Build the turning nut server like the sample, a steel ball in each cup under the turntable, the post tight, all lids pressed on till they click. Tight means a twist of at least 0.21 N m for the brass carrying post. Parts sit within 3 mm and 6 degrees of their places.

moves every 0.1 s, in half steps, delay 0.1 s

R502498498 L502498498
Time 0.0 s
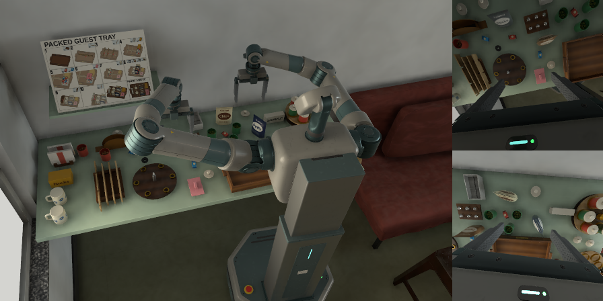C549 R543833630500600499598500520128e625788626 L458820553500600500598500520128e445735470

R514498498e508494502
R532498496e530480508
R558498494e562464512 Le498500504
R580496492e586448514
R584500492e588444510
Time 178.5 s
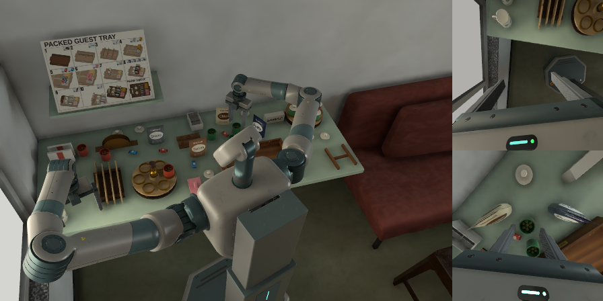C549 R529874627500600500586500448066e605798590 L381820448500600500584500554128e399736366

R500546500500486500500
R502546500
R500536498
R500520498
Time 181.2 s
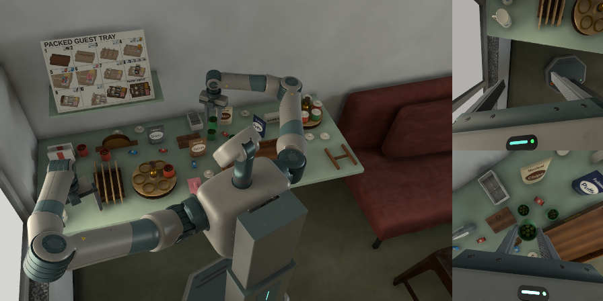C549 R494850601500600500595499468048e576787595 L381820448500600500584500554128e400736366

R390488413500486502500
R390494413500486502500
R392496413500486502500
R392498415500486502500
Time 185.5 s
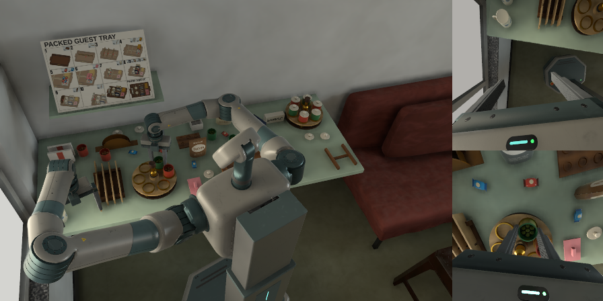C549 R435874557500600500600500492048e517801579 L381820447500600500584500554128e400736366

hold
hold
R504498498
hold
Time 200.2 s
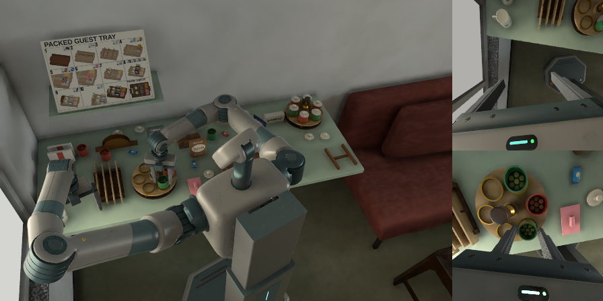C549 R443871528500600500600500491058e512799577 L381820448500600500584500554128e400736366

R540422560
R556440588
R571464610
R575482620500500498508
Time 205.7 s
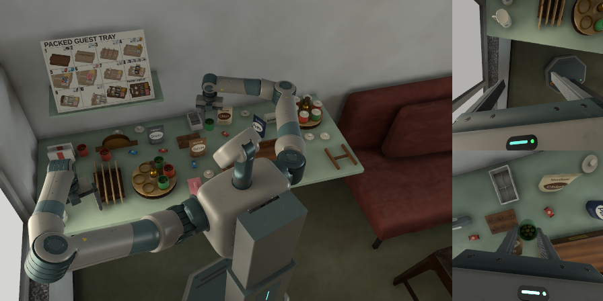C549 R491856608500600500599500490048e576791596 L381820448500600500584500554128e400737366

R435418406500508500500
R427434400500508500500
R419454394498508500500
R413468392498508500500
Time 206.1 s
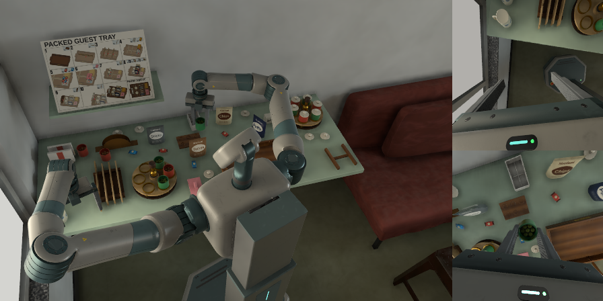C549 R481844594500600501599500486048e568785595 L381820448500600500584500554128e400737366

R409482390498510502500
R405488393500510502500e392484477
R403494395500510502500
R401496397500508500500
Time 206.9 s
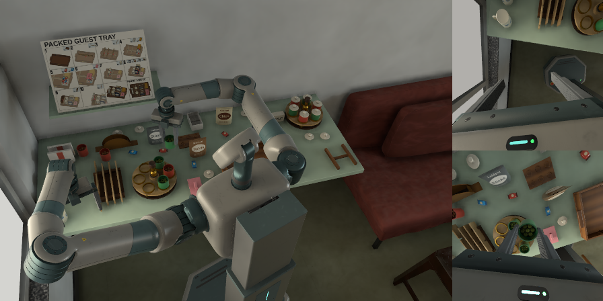C549 R445841558501600500597499475048e525780584 L381820448500600500584500554128e400736366

R391498409500510502500
R390500413500508502500
R394512419500508502500
R404530429500508502500
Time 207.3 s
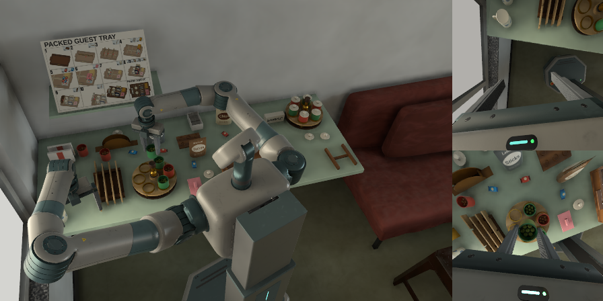C549 R426842543501600500595499469048e506780571 L381820447500600500584500554128e400736366

R422564444
R442592460500504504500
R466604478
R484594490
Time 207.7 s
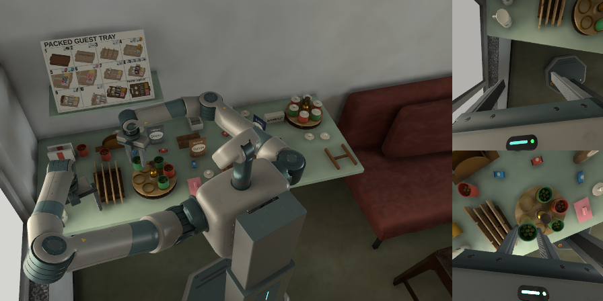C549 R414855535501600500594499466048e495788562 L381820447500600500584500554128e400736366

R496568496
R502544500
R504526500
R504520500
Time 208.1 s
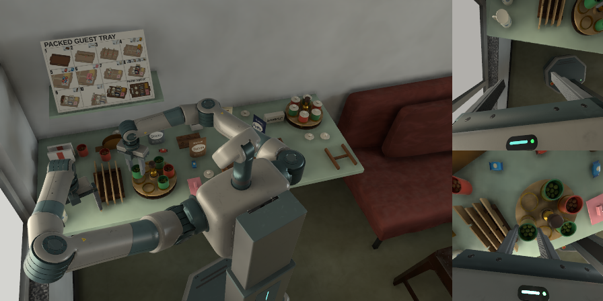C549 R413864535500600500594500466048e494793562 L381820448500600500584500554128e400736366

R504518500
R502516500
R502512500
R502506500
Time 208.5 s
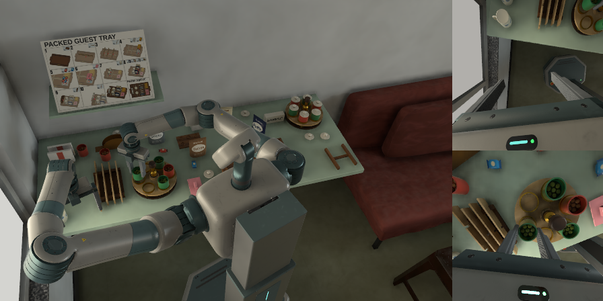C549 R413868535500600500594500466048e495795562 L381820448500600500584500554128e400736366

hold
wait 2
R504500500
R504506500
R504510500
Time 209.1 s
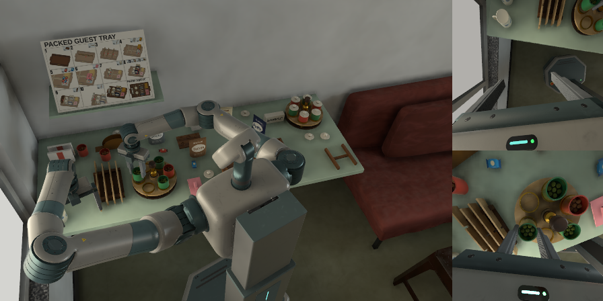C549 R413869535500600500594500466048e495796562 L381820448500600500584500554128e400736366

R502512498
R502512498
R502512498
R504512500
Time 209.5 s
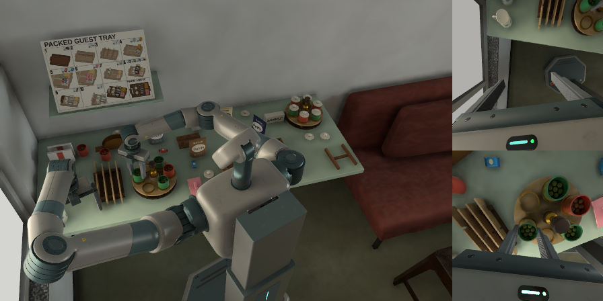C549 R413871535500600500594500466048e494797562 L381820448500600500584500554128e400736366

R504512500
R504512500
R502512500
hold
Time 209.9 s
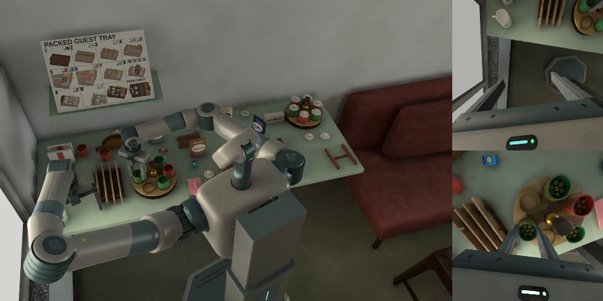C549 R414873535500600500594500466048e495799562 L381820448500600500584500554128e400736366

R502498500
hold
hold
hold
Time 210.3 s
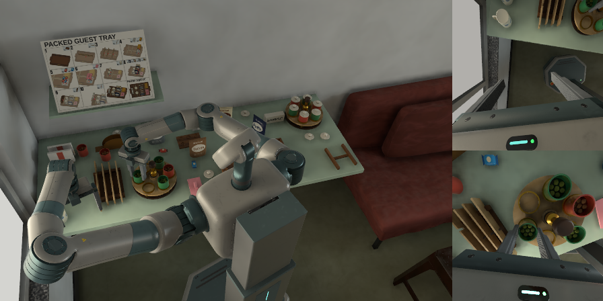C549 R413874535500600500594500466048e494799561 L381820447500600500584500554128e400736366

hold
hold
R502498498500500500514
R502498500500500500510
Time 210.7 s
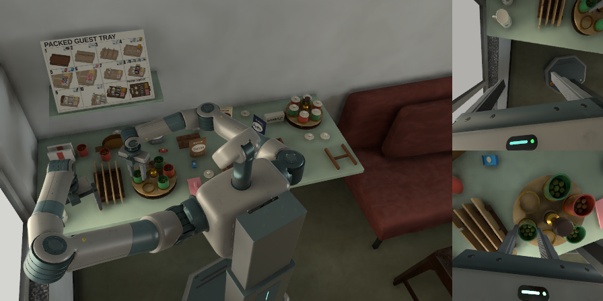C549 R413874535500600500594500466048e495799561 L381820448500600500584500554128e400736366

hold
hold
hold
hold
R504474498
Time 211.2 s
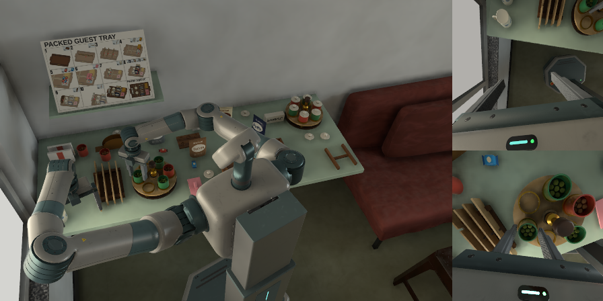C549 R413874535500600500594500466058e494799561 L381820448500600500584500554128e400736366

R504448498
R510410500
R520384504500498500500
R538370510500494500500
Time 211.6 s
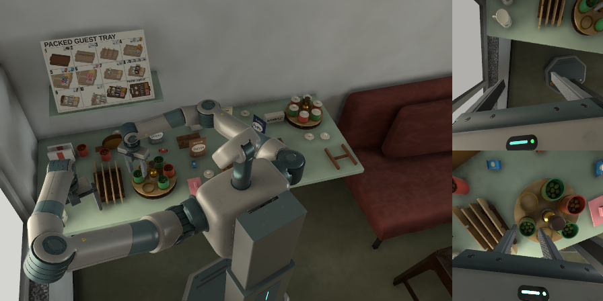C549 R414862535500600500594500467058e495792563 L381820448500600500584500554128e400736366

R560372516500490500500
R586386524500484500500
R604402527500480500500
R622422533500478498500
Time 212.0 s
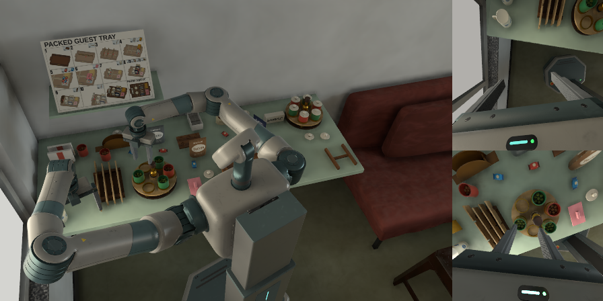C549 R424844538499600500596501473058e502782568 L381820448500600500584500554128e400736366

R630440535500476498500
R638456537500476498500
R642468537498474498500
R644478539498474496500
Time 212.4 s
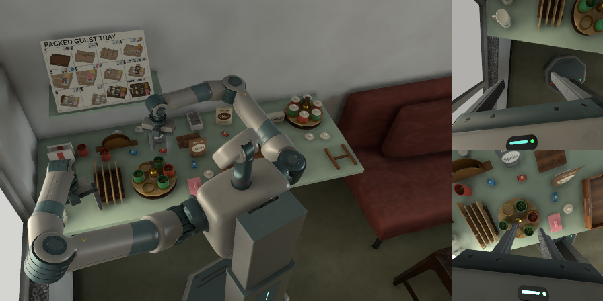C549 R445834544498600501599502486058e519776580 L381820448500600500584500554128e400737366

R644484539498474496500
R644492539500474496500
R646496539500472498500
R646500539500472498500
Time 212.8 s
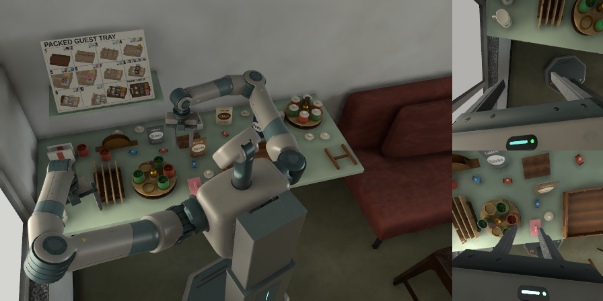C549 R472831551499600501600501503058e546777591 L381820448500600500584500554128e400737366

R646500539500472498500
R646500539500474498500e646512519
R646502541500474496500e650512511
R646502541498474496500
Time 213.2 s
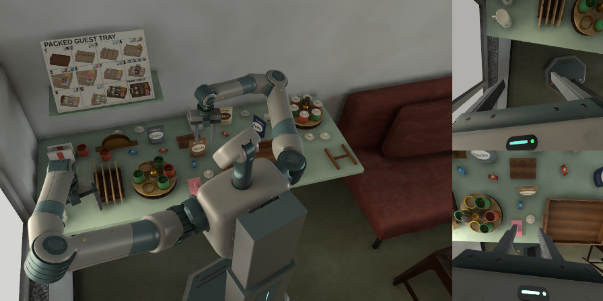C549 R493831557499600501599501517058e564779594 L381820448500600500584500554128e400737366

R646502539498474496500
R646500539498474498500
R646500539500472498500
R646500539500472498500e664520459
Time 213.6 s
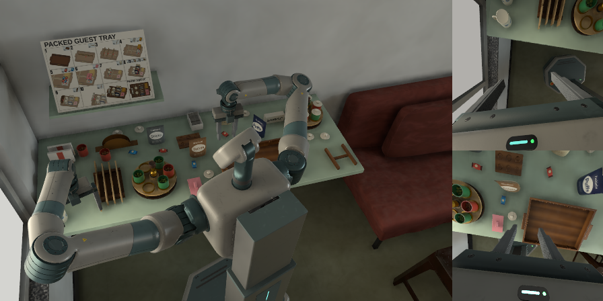C549 R517831564499600500595501532058e591782594 L381820448500600500584500554128e400737366

R644500539500474498500e660516447
R642500539500474498500e654516437
R634500537500476498500e644518431
R612500529500480498500e614514437
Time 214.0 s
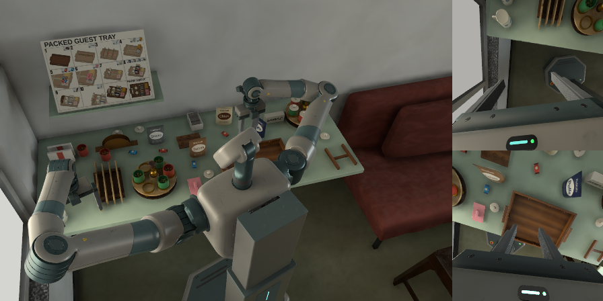C549 R541832570499600500588501547058e619785585 L381819448500600500584500554128e400737366

R582500522500486498500e582512452
R548498512e542502472
R522500506502496498500e518500488
hold
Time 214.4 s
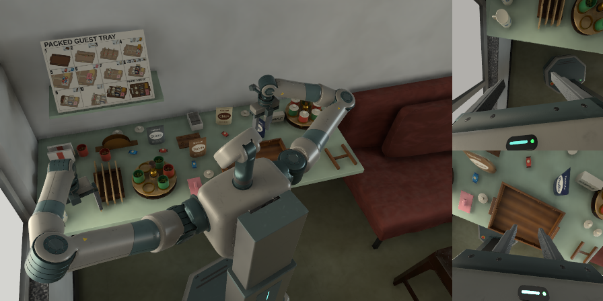C549 R554832574499600500584501554058e635787575 L381819448500600500584500554128e400736366

hold
R502498498
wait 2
L502500498500502500500
L502502496502506500500
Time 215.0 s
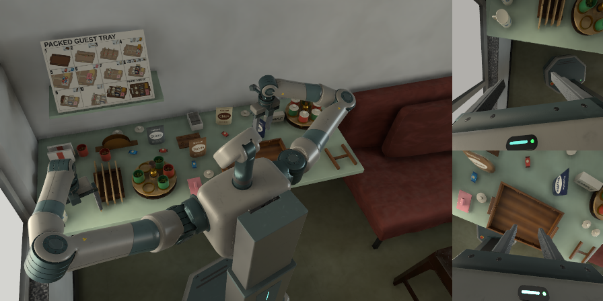C549 R554832574500600500584500554058e636787575 L381820448500600500584500554128e400736366

L500506494502510498500
L500508492504514496500
L500512490504518496500
L502516490506524496500
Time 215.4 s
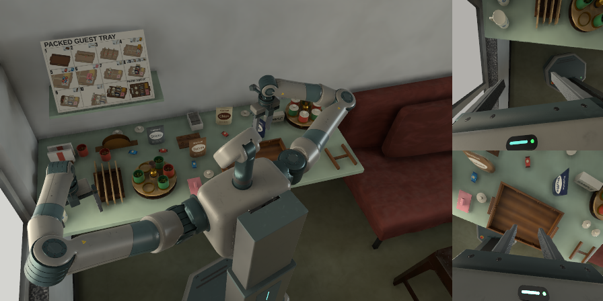C549 R554832574500600500584500554058e636787575 L381821447502600502588497547128e399740364

L502522492508530496500e486554478
L504524494508534494500e482560478
L506528496510540494500e480568480
R500498498 L508530498510544494500e478570482
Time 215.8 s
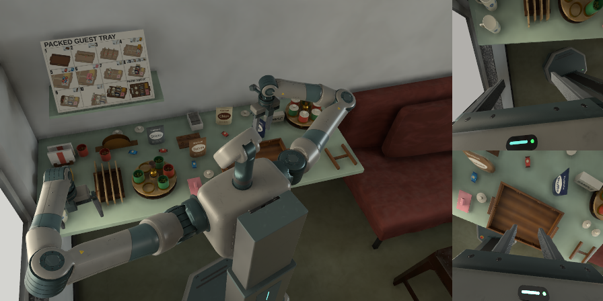C549 R554832574500600500584500554058e636787575 L381825446505600505594493533128e398746361

L510536504512550494500e474576486
L512538510512556494500e470582490
L512540516514560494500e468584498
L514540522514566496500e464588506
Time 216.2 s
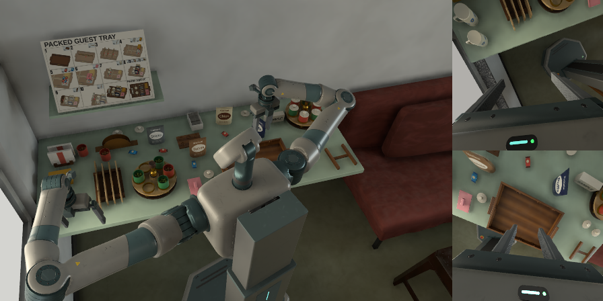C549 R554832574500600500584500554058e636787575 L383831447511599510599488503128e394758357

L518538528516570498500e462590514
L520538536516574500500e458590522
L524534544518578500500e456586532
L524532548518580502500e454582544
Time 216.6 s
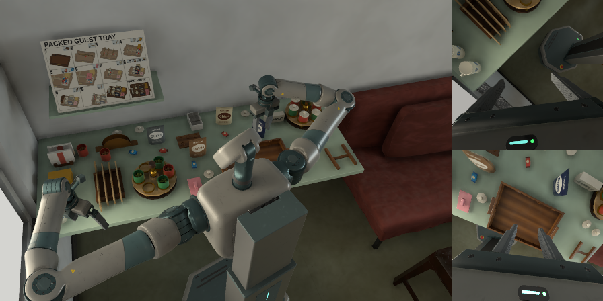C549 R554832574500600500584500554058e636787575 L386838453519597513589489456128e387777360

L524528554518584504500e452576554
L526524558518586506500e454566560
L526520560518588508500
L526514562516588510500
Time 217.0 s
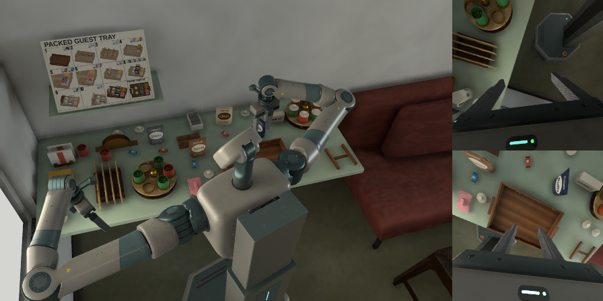C549 R554832574500600500584500554058e636787575 L390842461523597513562496422128e381786367

L526508562516588512500
L524504562514588514500
L524500560514586514500
L520494558512584516500e464514586
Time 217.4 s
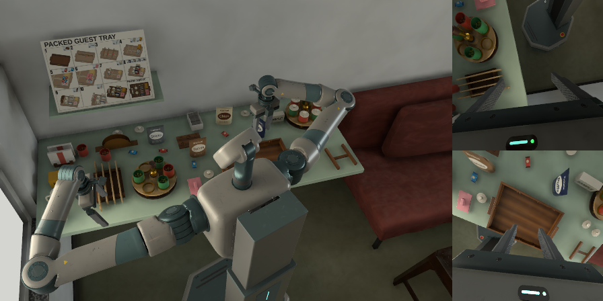C549 R554832574500600500584500554058e636787575 L394844472522597510515507401128e374795380

Re496504502 L518490554510580516500e470468578
L516486552508580518500e472452578
L514482552506584520500e472452584
Re498502500 L512482550504580520500e476462584
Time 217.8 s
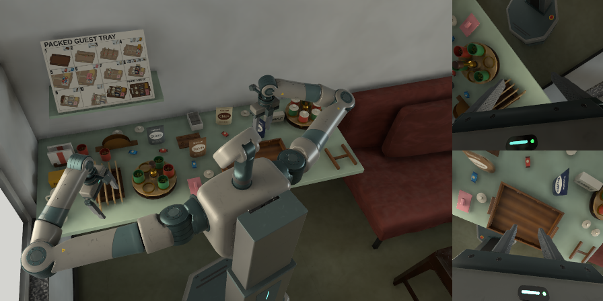C549 R554831574500600501584500554058e636787575 L397843480518598506471511405128e369796393

L508480542502570518500e482470574
L506480534502558516500e488472562
L506480526500552514500e490474552
L506482522500544514500e494472550
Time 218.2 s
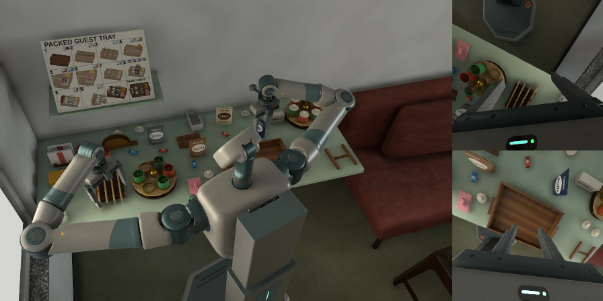C549 R554832574500600500584500554058e636787575 L398840488509600502435507425128e366790406

L504484520498538512500e494476542
L502486516498530510500e496480534
L500488512500524508500e498486524
L500492506500516506500e500488520
